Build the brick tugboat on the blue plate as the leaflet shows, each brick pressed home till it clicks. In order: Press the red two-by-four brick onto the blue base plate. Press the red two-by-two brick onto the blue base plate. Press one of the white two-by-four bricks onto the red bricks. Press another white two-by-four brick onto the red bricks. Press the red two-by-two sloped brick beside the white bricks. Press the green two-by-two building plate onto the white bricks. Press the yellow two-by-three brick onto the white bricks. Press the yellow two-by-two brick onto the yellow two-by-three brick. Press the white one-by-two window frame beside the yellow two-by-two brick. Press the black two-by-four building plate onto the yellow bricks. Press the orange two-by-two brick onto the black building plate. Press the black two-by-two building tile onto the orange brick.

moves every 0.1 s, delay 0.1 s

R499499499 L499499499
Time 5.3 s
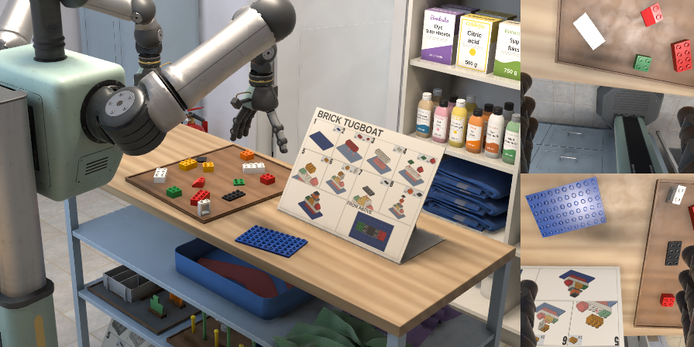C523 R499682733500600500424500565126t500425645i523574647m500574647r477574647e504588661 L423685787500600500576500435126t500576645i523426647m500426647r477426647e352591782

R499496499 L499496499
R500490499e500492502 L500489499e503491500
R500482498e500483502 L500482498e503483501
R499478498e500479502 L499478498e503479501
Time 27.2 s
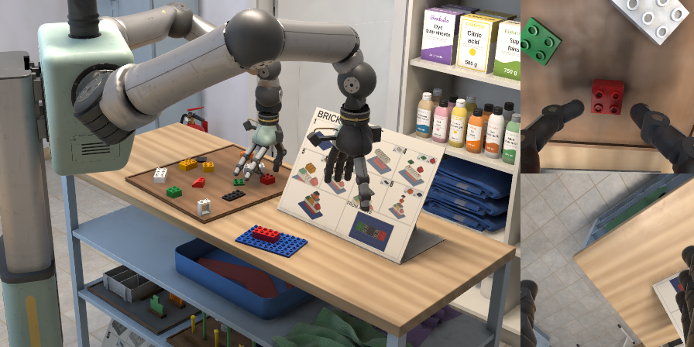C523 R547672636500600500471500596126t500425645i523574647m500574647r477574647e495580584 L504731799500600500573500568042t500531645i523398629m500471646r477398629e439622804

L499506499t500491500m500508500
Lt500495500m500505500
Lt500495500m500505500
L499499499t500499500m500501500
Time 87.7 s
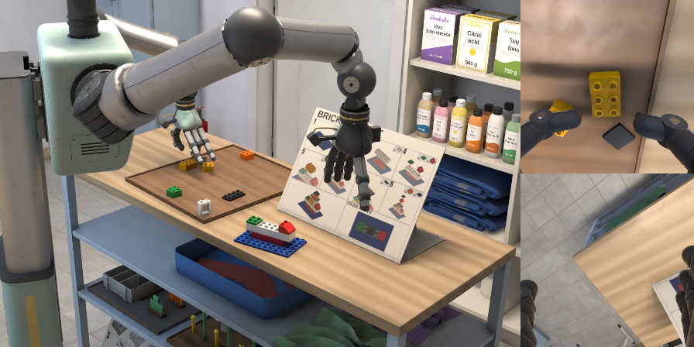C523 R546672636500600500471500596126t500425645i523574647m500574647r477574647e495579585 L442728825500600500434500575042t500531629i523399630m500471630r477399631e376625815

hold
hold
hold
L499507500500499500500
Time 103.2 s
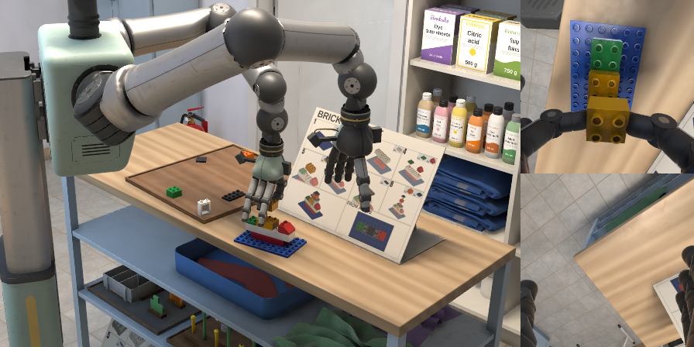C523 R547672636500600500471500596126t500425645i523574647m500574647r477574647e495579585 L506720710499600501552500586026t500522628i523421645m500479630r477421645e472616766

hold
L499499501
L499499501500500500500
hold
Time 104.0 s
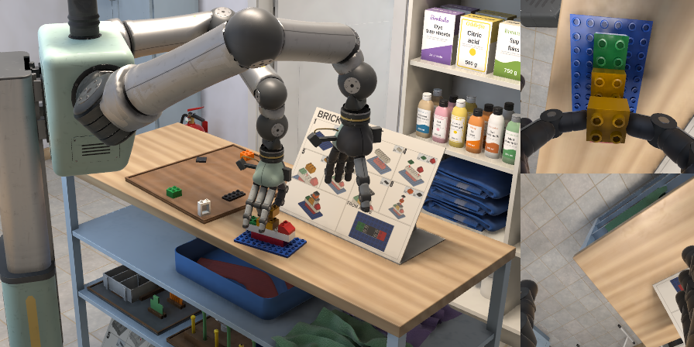C523 R547672636500600500471500596126t500425645i523574647m500574647r477574647e495579584 L506722709500600501552500585026t500522628i523421645m500479630r477421645e472617765

L499504500
L499504501
L498503501
L498502501
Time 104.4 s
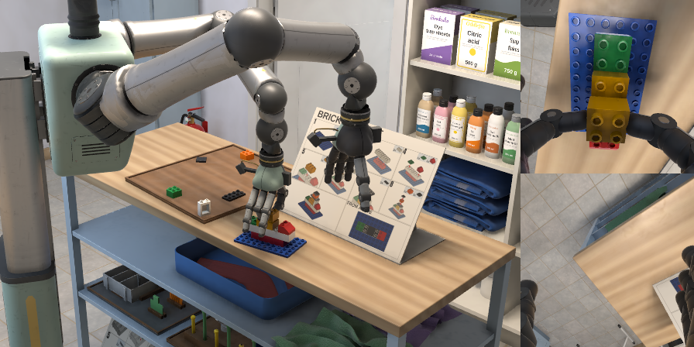C523 R547672636500600500471500596126t500425645i523574647m500574647r477574647e495579584 L506724709500600501552500585026t500522628i523421645m500479630r477421645e472619765

hold
hold
L498503501
L498507501
L498508501
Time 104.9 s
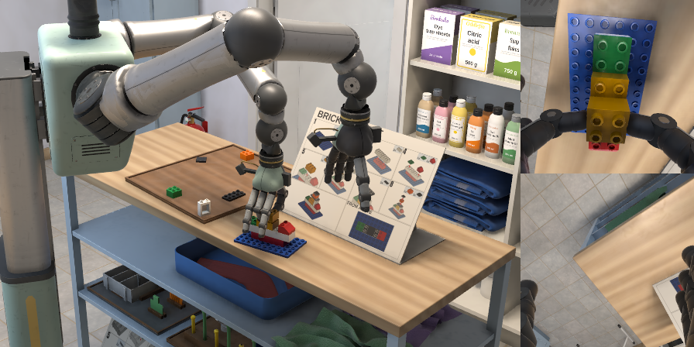C523 R546672636500600500471500596126t500425645i523574647m500574647r477574647e495579584 L506725709500600501552499585026t500522628i523421645m500479629r477421645e472619765

L497509501
hold
hold
L498504501t500493498m500512496
L498502501t500498499m500505499
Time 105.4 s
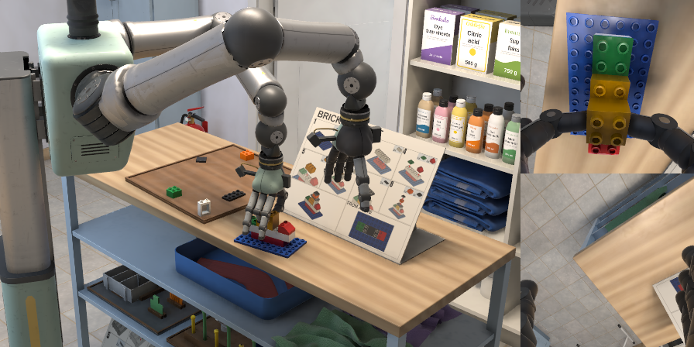C523 R547672636500600500471500596126t500425645i523574647m500574647r477574647e495579585 L506725709500600501552499585026t500523627i523421645m500479629r477421645e473620765

L498501501t500501500m500501500
L498500501m500499500
L499499501t500501500
L499498501t500501500m500499500
L498496500t500503501m500498500
L497492501t500507502i500492496m500495501r500492496
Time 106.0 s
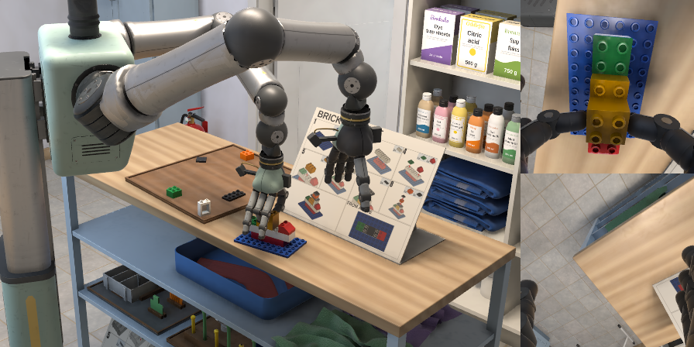C523 R547672636500600500471500596126t500425645i523574647m500574647r477574647e495579585 L506725709500600501552500585030t500525627i523421645m500477629r477421645e472619765

L490488507500501500500t500508502i500487492m500494501r500486492
L481487515500503500500t500504500i500487492m500496501r500484491
L469491525499507499500t500501500i500488492r500487491
L460496531499511500500i500488491r500489492e478492537
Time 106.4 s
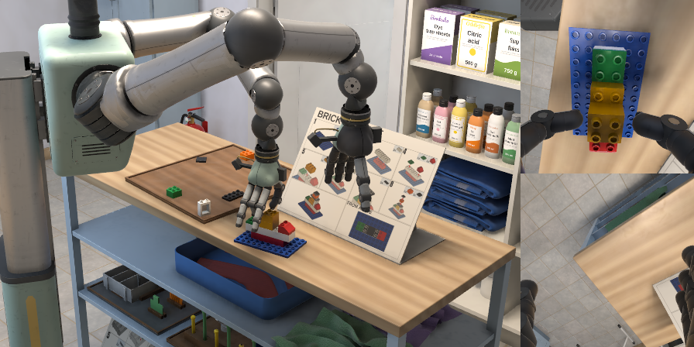C523 R547672636499600500471500596126t500425645i523574647m500574647r477574647e495579584 L500721713500600501555499583041t500531629i523409638m500472630r477407637e468616774

L456499534500513500500r500495496e476492535
L456501534500513500500i500495496r500497498
L457502533500513500500i500496497r500496496
L457501534500513500500
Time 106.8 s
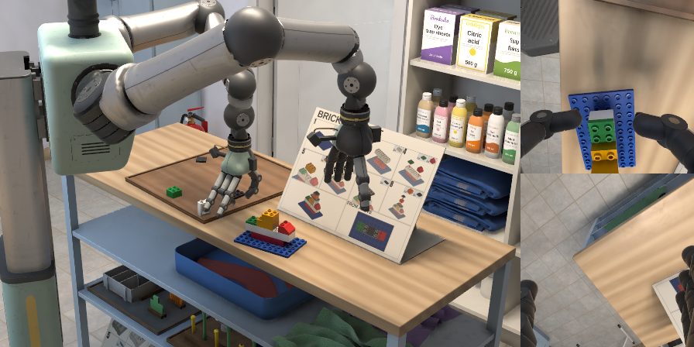C523 R546672636500600500471500596126t500425645i523574647m500574647r477574647e495579584 L482721728501600500570500571041t500530629i523399631m500472630r477401633e455614790

L459503532500512501500r500496497
L462505529500511501500
L471508522500509500500
L482510514501505500500e487504509
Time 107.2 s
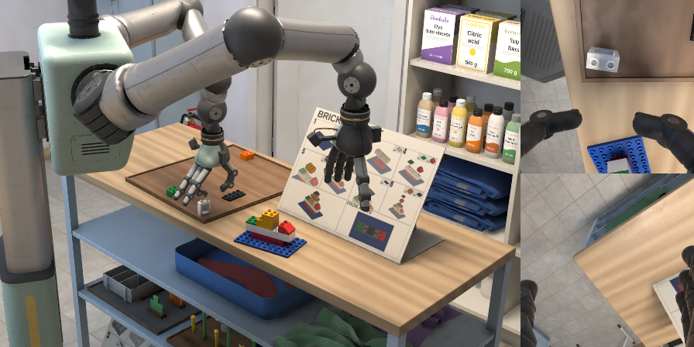C523 R546672636500600500471500596126t500425645i523574647m500574647r477574647e495579584 L465722741500600499582500558041t500530629i523399630m500472630r477397629e441616802

L491507506
hold
L499499499500500500500
L499500500
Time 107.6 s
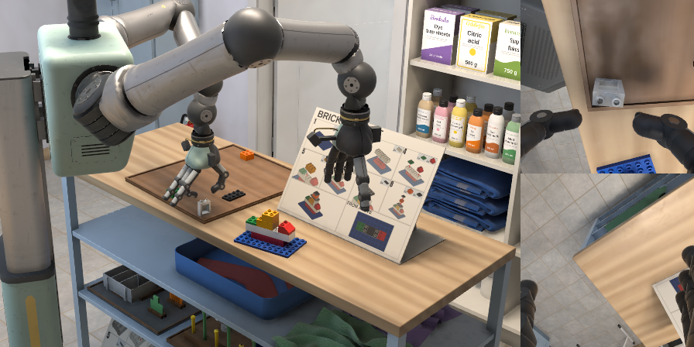C523 R547672636499600500471500596126t500425645i523574647m500574647r477574647e495580585 L462725744500600500583500555041t500530629i523399630m500472630r477397629e440616803

hold
L499501500
L499508502
L499516503500501500500
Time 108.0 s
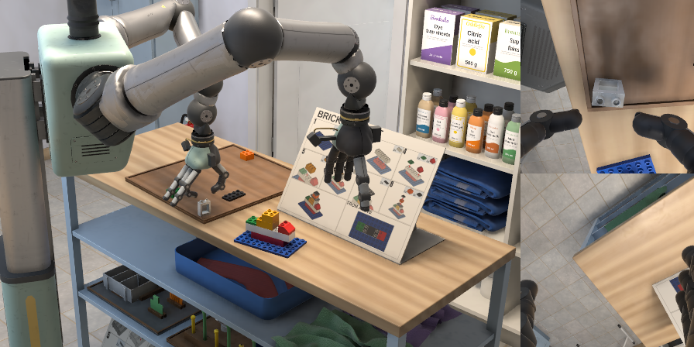C523 R546672636500600500471500596126t500425645i523574647m500574647r477574647e495580585 L462726744500600500583500555041t500530629i523399630m500472630r477397629e440617803

L499519502
L499518501e501516501
L498514500e499516501
L499510500t500498500i500499499m500501501e498513502
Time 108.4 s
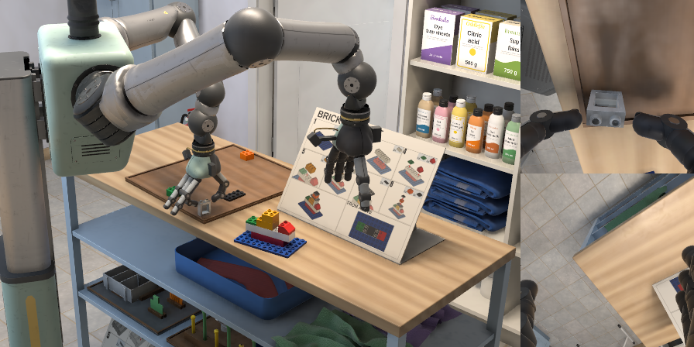C523 R547672636500600500471500596126t500425645i523574647m500574647r477574647e495579585 L462734745500600500584500554041t500530629i523399630m500472630r477397629e440624803

L499506500t500494500m500505501e498509502
L499503500t500491500m500508500
Lt500490500m500511500
Lt500499499m500504498r500501501
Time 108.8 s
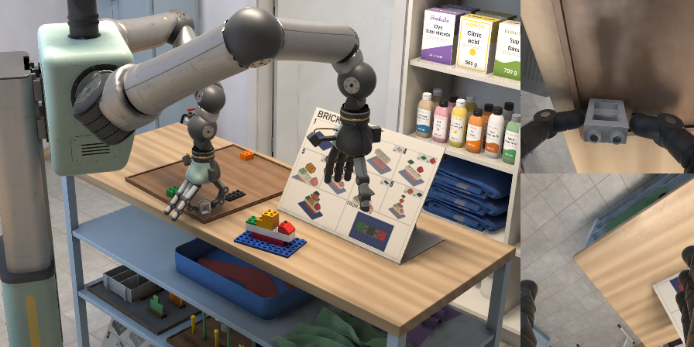C523 R546672636500600500471500596126t500425645i523574647m500574647r477574647e495579585 L462737745500600500584500554030t500525629i523399631m500477631r477397629e439626804

Lt500497497i500501501m500508495r500505504
Lt500493495i500504504m500514491r500506505
Lt500491495i500507506m500515492r500506505
Lt500490496i500508506m500515494r500506505
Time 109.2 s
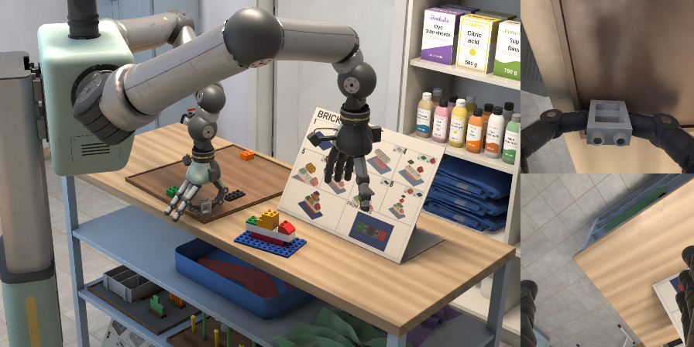C523 R547672636500600500471500596126t500425645i523574647m500574647r477574647e495579585 L462736745500600500584500554026t500523628i523403634m500479629r477402633e439626804

Li500506505r500506505
L498500500i500506504r500507505
Lt500490496i500506504m500516493r500507505
hold
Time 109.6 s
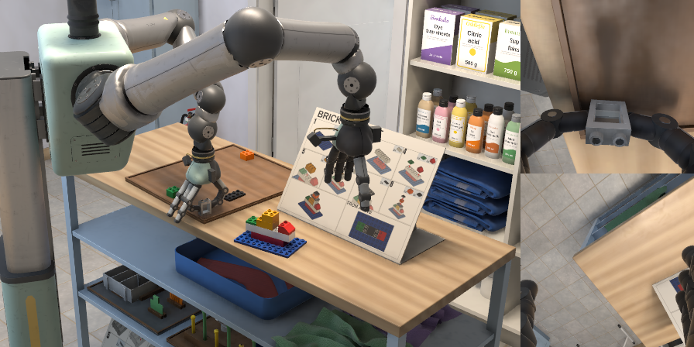C523 R547672636500600500471500596126t500425645i523574647m500574647r477574647e495579585 L461737745500600500584500554026t500523628i523411640m500479630r477410639e439626804

Li500504502r500504502
Lr500501501
L503493498i500503501r500501500
L508482493500499500500i500504502r500502501
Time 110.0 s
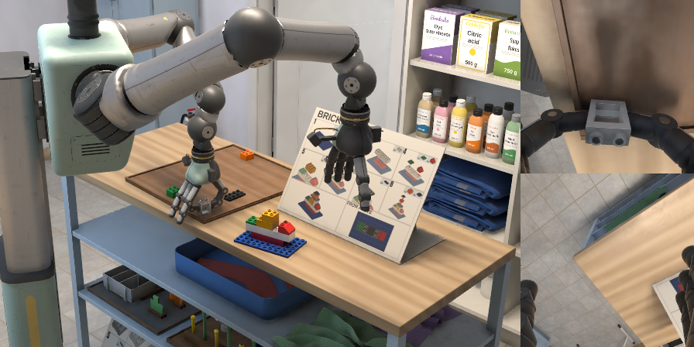C523 R547672636500600500471500596126t500425645i523574647m500574647r477574647e495579585 L461736745500600500584500554026t500523628i523415642m500479630r477413641e439626803

L518475485500496500500i500505502r500502501
L529474476500493500500i500505502r500503502
L537477470500490500500
L540480467500489500500i500503501
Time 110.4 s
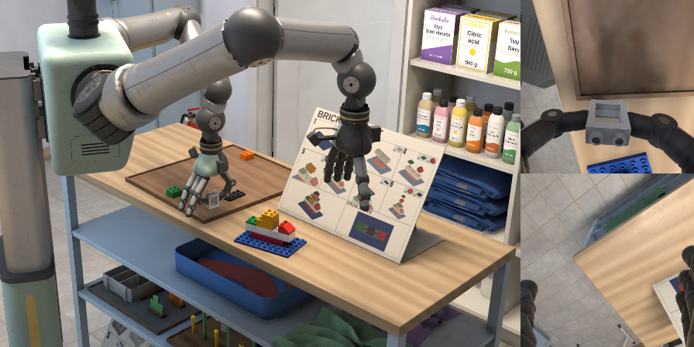C523 R546672636500600500471500596126t500425645i523574647m500574647r477574647e495579585 L471726737500600500580500561026t500523628i523420644m500479630r477415642e450620796

L540481467500489500500e533488467
L540481468500489500500r500499499
L540481468500489499500
L539482468500489499500e525486463
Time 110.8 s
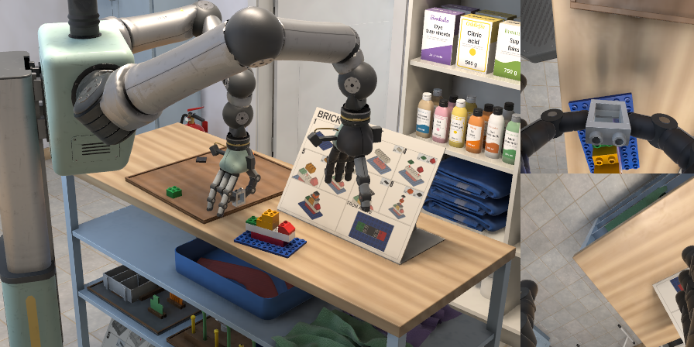C523 R547672636500600500471500596126t500425645i523574647m500574647r477574647e495579585 L490718723500600500568500573026t500523628i523422645m500479630r477417643e463616781

L539483469500490499500r500502501e524483458
L539487470500490499500e521489459
L532496475500492500500
L520507484499494500500
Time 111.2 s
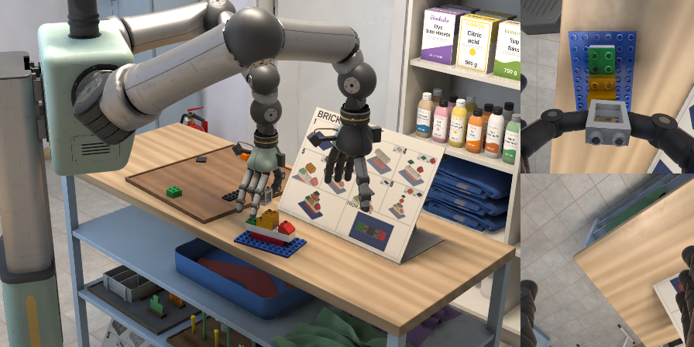C523 R547672636500600500471500596126t500425645i523574647m500574647r477574647e495579585 L507712710501600501556499583026t500523628i523422645m500479630r477418643e472611765

L509510493499497499500
L502505499
L499500501500500499500
hold
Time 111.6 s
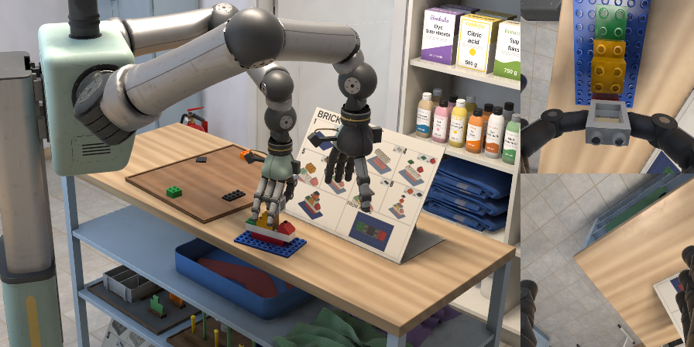C523 R547672636500600500471500596126t500425645i523574647m500574647r477574647e495579585 L511715706501600500552500585026t500523628i523422645m500479630r477418644e473613762

L498499500
L498501499
L499503498
L499507499
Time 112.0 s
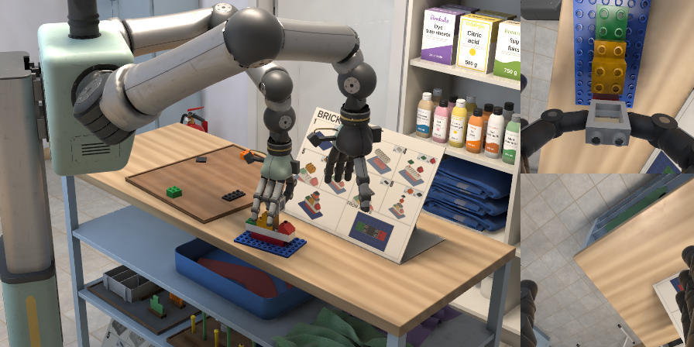C523 R547672636500600500471500596126t500425645i523574647m500574647r477574647e495579584 L511716706501600500552499585026t500523628i523422645m500479630r477418644e473614762

L498512500
L497512501
L496508502
L496505502
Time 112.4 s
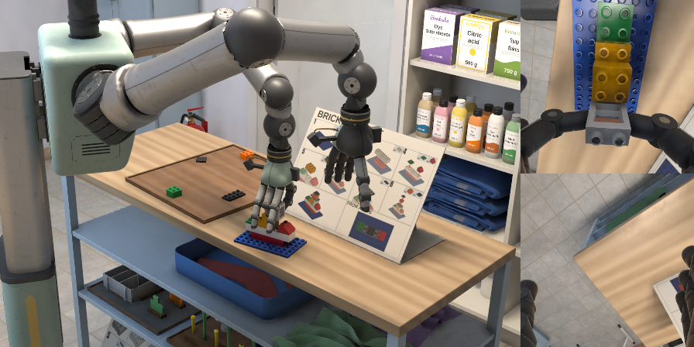C523 R547672636500600500471500596126t500425645i523574647m500574647r477574647e495579584 L511721706501600500552499585026t500523628i523422645m500479630r477418644e474617761

L497504501
L498505501
L499505501
L499506501500499500500
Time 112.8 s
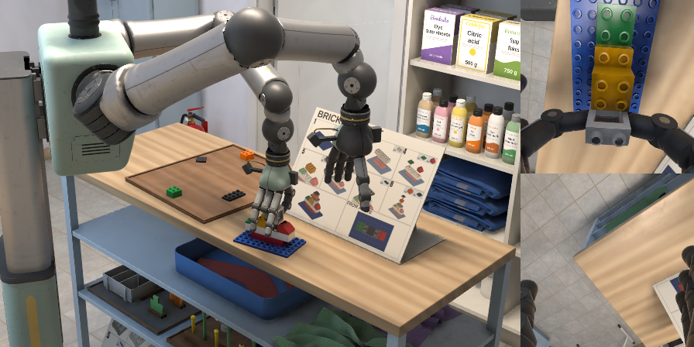C523 R547672636500600500471500596126t500425645i523574647m500574647r477574647e495579584 L510723706501600500552499585026t500523628i523422645m500479630r477418644e474619761

L499507500
L499507500
L499506501
L499504501
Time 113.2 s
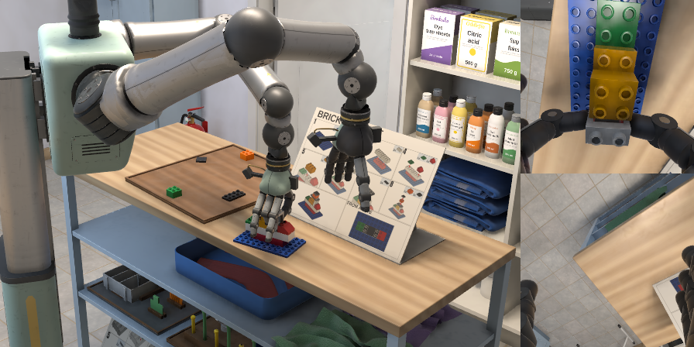C523 R547672636500600500471500596126t500425645i523574647m500574647r477574647e495579584 L511726706501600500552500586026t500523628i523422645m500479630r477418644e474621761

hold
hold
L498503501
L498506501
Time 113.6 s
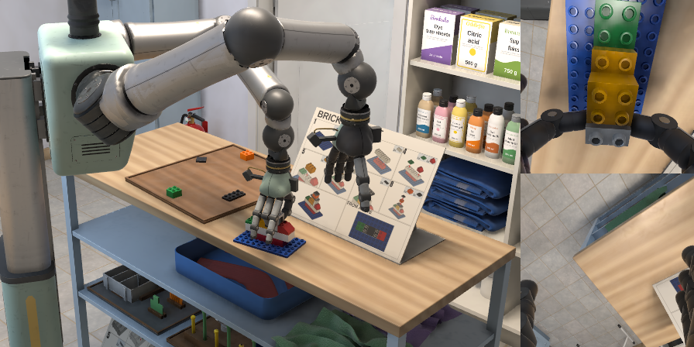C523 R547672636500600500471500596126t500425645i523574647m500574647r477574647e495579584 L511727706501600500552499586026t500523628i523422645m500479630r477418644e474621761

L498508501
L498507501
L498507501
hold
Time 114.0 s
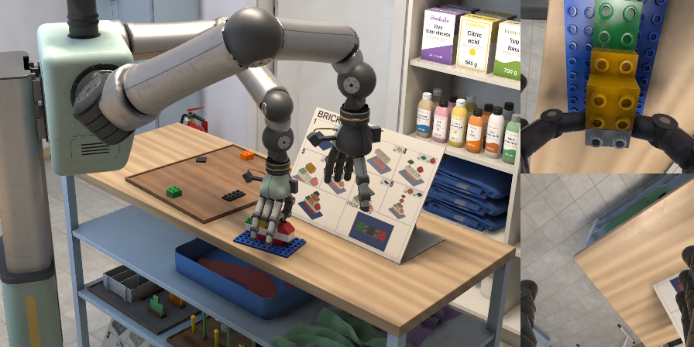C523 R546672636500600500471500596126t500425645i523574647m500574647r477574647e495579585 L511728706501600500552499586026t500523627i523422645m500479629r477418644e474622761

hold
L498504501t500495499m500508498
L498502500t500500501m500501500
L498501500t500501500m500500501
L498500500t500501500
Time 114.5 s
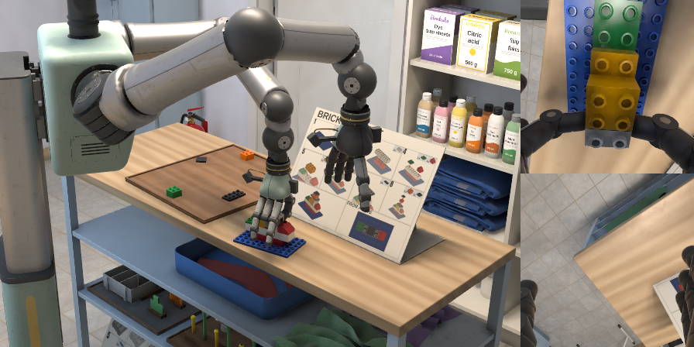C523 R547672636499600500471500596126t500425645i523574647m500574647r477574647e495579585 L511728706501600500552500586028t500524627i523422645m500478629r477418644e474622761

L498499500t500501500m500499500
L499498500t500501500i500498499m500499500r500499499
L499495501t500505500i500497499m500495499r500497499
L497491502t500507501i500486493m500493500r500489493
L492484505t500506501i500483491m500494501r500488492
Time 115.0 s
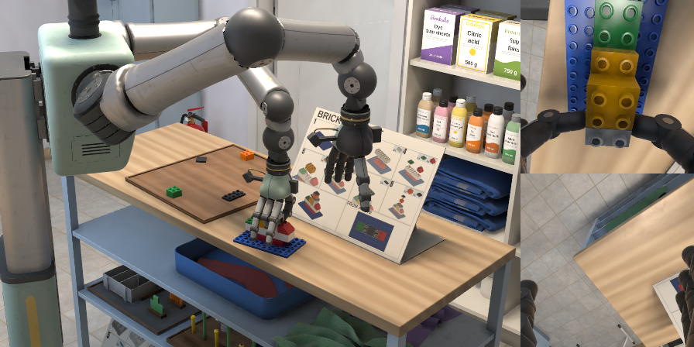C523 R547672636500600500471500596126t500425645i523574647m500574647r477574647e495579584 L510726706501600500552499586036t500528628i523418643m500474629r477413641e474621761

L486479509500499500500t500503501i500484490m500497501e494484513
L478483514500492500500i500489492m500499501r500493495
L471492519500485500500r500486489
L469498522500482500500i500493494r500488490
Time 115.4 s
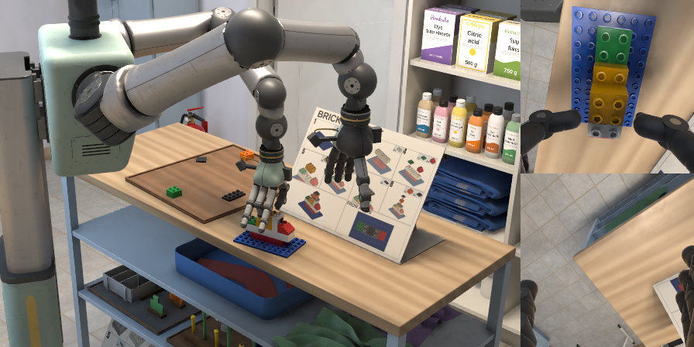C523 R547672636499600500471500596126t500425645i523574647m500574647r477574647e495579584 L503720710501600500545499590042t500531628i523403634m500471630r477408638e470617770

L470501523500481501500i500496496r500493494
L474503526500481501500i500497497r500496497
L478503529500481500500r500496496
L482503531500481500500r500497497e479501529
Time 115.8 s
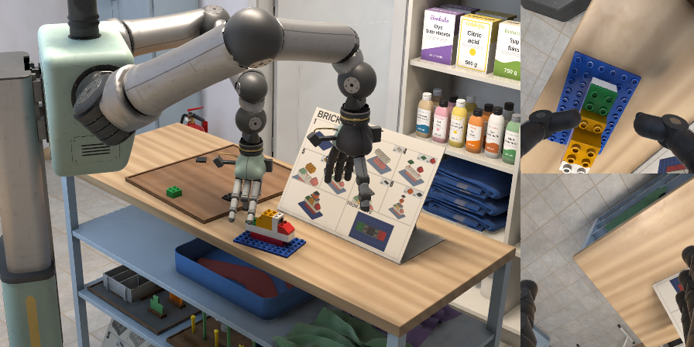C523 R547672636499600500471500596126t500425645i523574647m500574647r477574647e495580585 L491721723501600501513499599042t500531628i523398630m500471630r477399630e462619783

L485503533499482500500i500499499
L489502535500482501500
L492503536500481501500
L494503536500481500500
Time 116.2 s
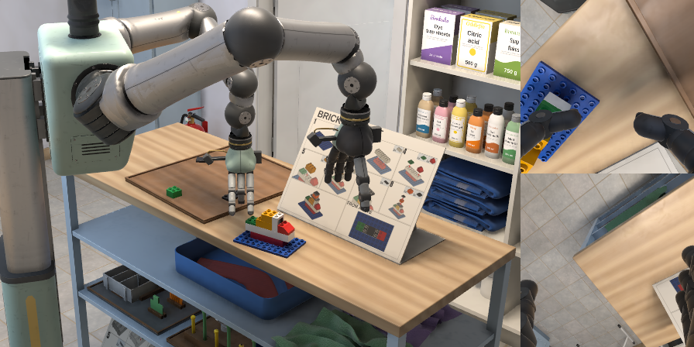C523 R546672636500600500471500596126t500425645i523574647m500574647r477574647e495579584 L486722736500600500489500599042t500531628i523398629m500471630r477397629e451620794

L494503536500482500500
L494502536500482500500
L494502536500481500500e476500516
L495503536500481500500e478500513
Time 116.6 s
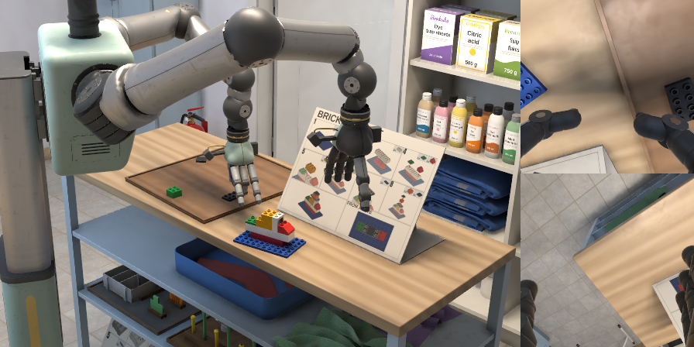C523 R547672636500600500471500596126t500425645i523574647m500574647r477574647e495579584 L484724752500600500461500592042t500531628i523398629m500471630r477397629e439621803

L495503536500482500500e477502513
L495504535500482500500e478502512
L495506534500482500500
L496509527501485500500
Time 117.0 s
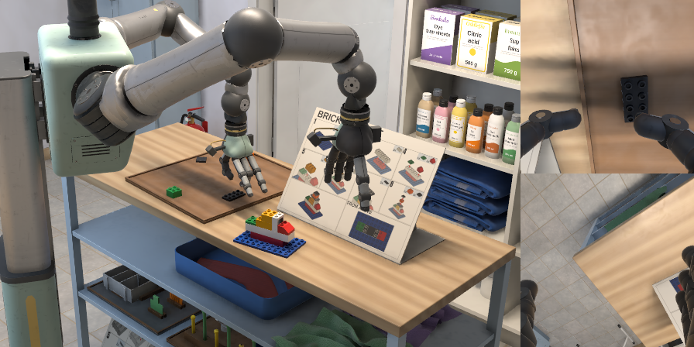C523 R547672636500600500471500596126t500425645i523574647m500574647r477574647e495579585 L482726768500600500437500578042t500531628i523398629m500471630r477397629e429621809

L497510520501490500500
L498506510500495500500
hold
hold
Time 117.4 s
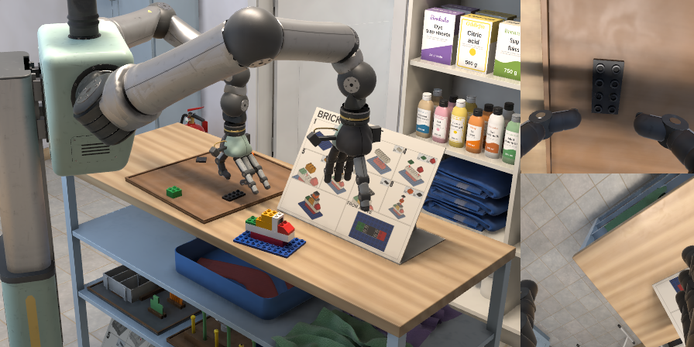C523 R547672636500600500471500596126t500425645i523574647m500574647r477574647e495579585 L481729775500600500427500568042t500531628i523398629m500471630r477397629e426623810

hold
hold
hold
L500499499
hold
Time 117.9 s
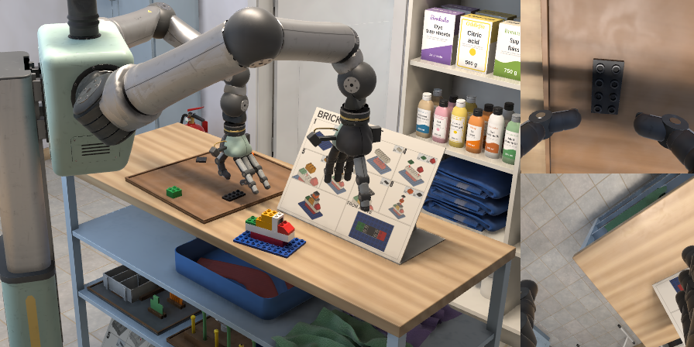C523 R546672636500600500471500596126t500425645i523574647m500574647r477574647e495579585 L481729775500600500427500569042t500531628i523398629m500471630r477397629e426623810

hold
hold
L498508499
L497516498
L498519498
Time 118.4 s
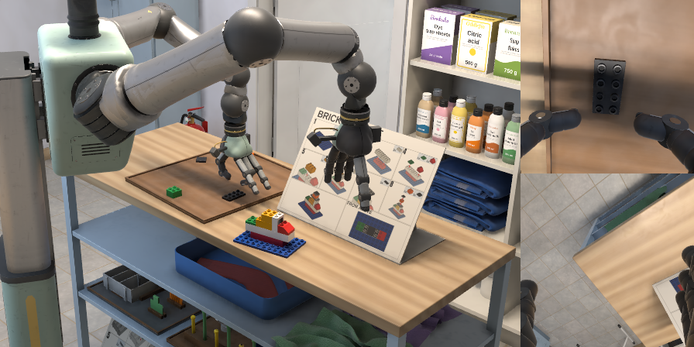C523 R546672636500600500471500596126t500425645i523574647m500574647r477574647e495579585 L481731775500600500427500569042t500531628i523398629m500471630r477397629e427625810

L499517499
L499514500
L498510500
L498507499
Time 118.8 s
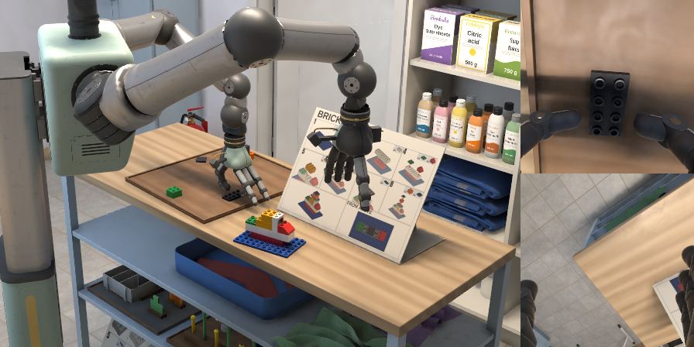C523 R547672636500600500471500596126t500425645i523574647m500574647r477574647e495579585 L481739775500600500427500569042t500531628i523398629m500471630r477397629e428628809

L499505499
hold
hold
Lt500497501m500501501
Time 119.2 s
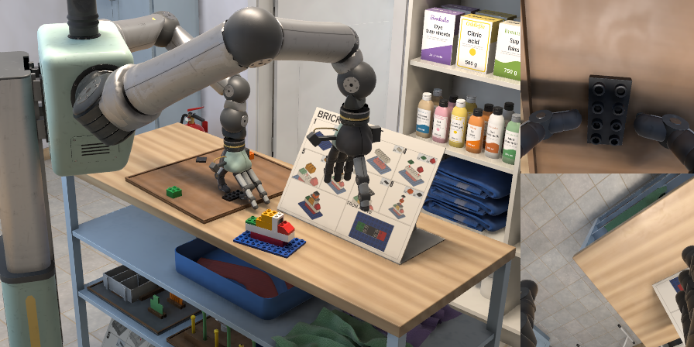C523 R546672636500600500471500596126t500425645i523574647m500574647r477574647e495579585 L481740774500600500427500569042t500531628i523398629m500471630r477397629e429629809

Lt500494501m500504501
Lt500490501m500508501
Lt500488500m500511500
Lt500499499m500503499r500501501
Lt500496498i500504504m500508497r500505504
